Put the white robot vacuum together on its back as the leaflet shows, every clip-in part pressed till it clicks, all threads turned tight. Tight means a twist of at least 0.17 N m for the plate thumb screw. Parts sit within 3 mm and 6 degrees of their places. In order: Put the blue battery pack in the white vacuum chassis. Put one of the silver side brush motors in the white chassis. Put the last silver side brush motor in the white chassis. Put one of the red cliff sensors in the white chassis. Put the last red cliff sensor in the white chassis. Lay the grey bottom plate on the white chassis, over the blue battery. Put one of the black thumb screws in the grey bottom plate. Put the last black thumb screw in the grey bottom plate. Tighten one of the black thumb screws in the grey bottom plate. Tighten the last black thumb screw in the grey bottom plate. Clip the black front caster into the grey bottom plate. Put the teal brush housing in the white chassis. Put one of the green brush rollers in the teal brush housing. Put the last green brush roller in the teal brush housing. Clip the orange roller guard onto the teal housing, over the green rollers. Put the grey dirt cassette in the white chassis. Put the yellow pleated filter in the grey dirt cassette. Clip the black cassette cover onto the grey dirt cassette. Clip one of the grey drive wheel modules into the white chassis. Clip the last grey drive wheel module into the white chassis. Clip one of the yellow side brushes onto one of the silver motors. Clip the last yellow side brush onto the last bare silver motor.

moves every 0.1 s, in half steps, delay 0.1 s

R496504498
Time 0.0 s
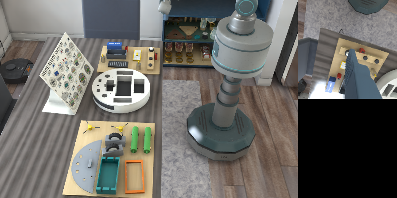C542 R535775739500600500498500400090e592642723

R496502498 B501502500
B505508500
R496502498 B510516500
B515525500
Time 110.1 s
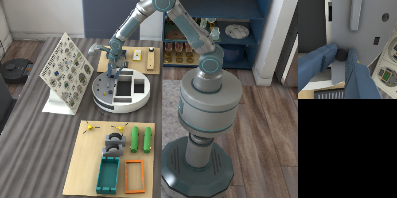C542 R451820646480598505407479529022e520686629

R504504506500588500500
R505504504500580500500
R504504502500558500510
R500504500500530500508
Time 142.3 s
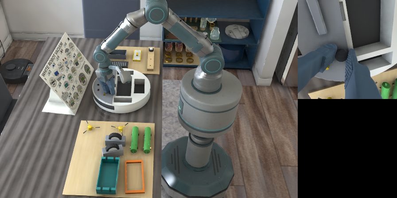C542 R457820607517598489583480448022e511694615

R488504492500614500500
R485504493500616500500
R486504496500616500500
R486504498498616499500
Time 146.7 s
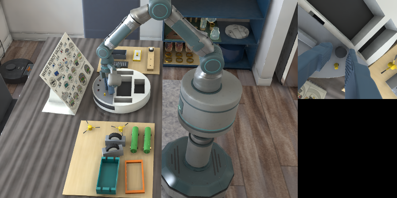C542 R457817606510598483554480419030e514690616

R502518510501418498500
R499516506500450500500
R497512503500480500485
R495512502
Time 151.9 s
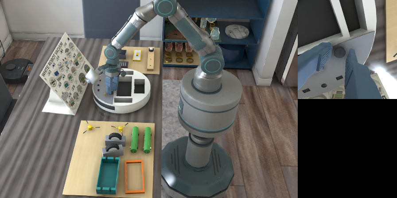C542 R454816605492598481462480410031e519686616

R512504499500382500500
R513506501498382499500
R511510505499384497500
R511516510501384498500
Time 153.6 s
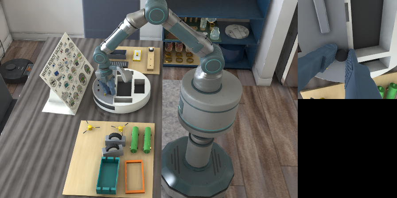C542 R458820607519598492589479459022e511694614

R492504490500604500500
R489504490500614500500
R488504492501616498500
R486504496499616497500
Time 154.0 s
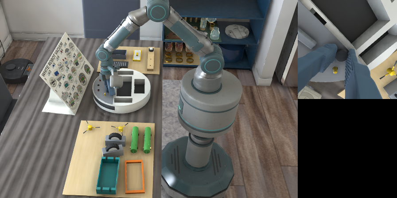C542 R457820606509598482544480412022e513691616

R486504498498618499500
R487504500498618499500
R488504503500616500500
R489504504499612497500
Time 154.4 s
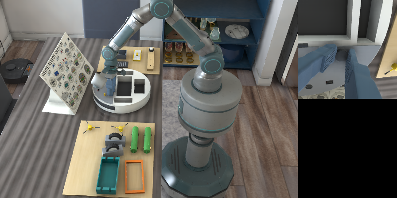C542 R454820606491598481458479412022e518687616

R490504507498608499500
R493504506498602499500
R495504506500596500500
R497504507500592500500
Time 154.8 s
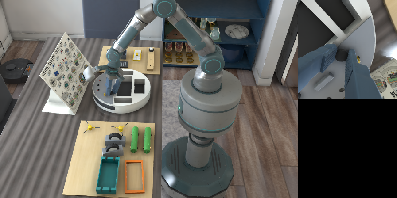C542 R452820607482598490413480455022e520685614

R498504508500590500500
R498504508500588500500
R501504507500588500500
R503504508500592500500
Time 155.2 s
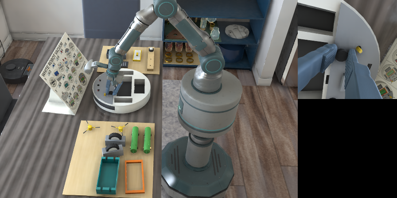C542 R452820609480598504405480522022e520685610

R504504506500594500500
R504504506500586500500
R505504504500570500510
R502504501500542500508
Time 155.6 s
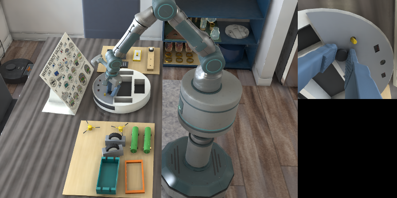C542 R453820610485598514430480568022e519686608

hold
hold
R499508497
hold
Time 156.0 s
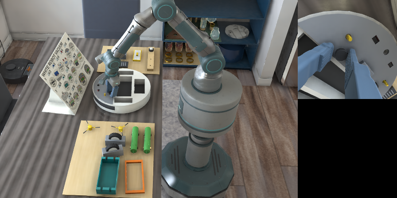C542 R453819611487598516444480580029e519686607

R498508499
R497506501
R497504501501496498500
R494498499501472498500
R493492497500444500500
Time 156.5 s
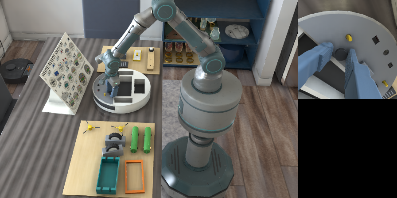C542 R453819611487598515438480576030e519686608

R490486493500418500500
R491486491500406500500
R492494490500404500500
R494498489497406501500
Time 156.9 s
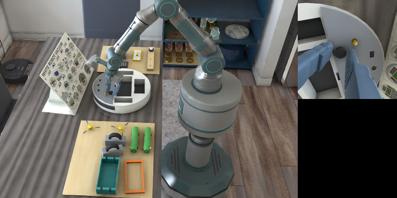C542 R452816609481598506406480527030e522684610

R497502488497406501500
R498502490497406501500
R499504488500406500500
R501504489500404500500
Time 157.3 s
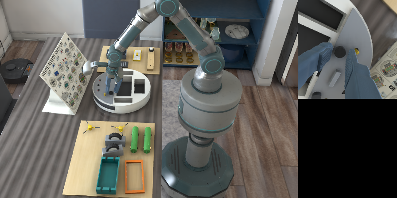C542 R452816607480598494406480472030e522683613

R505504489498400499500
R507502490498394499500
R509502491498388499500
R510502493498384499500
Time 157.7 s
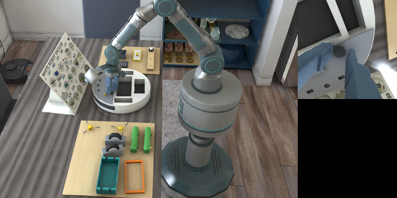C542 R454816605491598482456480412030e520685616

R512504497498384499500
R511504501498384499500
R512506503498384499500
R510510507499384497500
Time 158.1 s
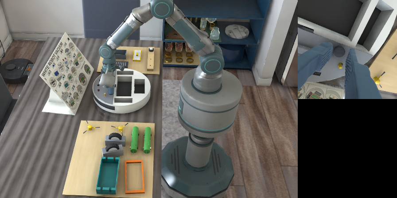C542 R456816605506598481533480408030e516689616

R509516509501384498497
R507520510500396500500
R503518508500414500500
R499516506501444498500
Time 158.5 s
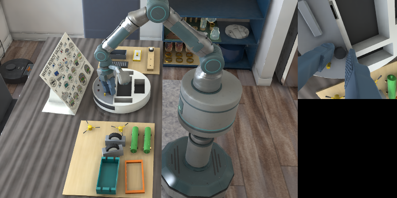C542 R458819606517598489583480448027e513692615

R496512505501474498485
R496512500
hold
R498510499
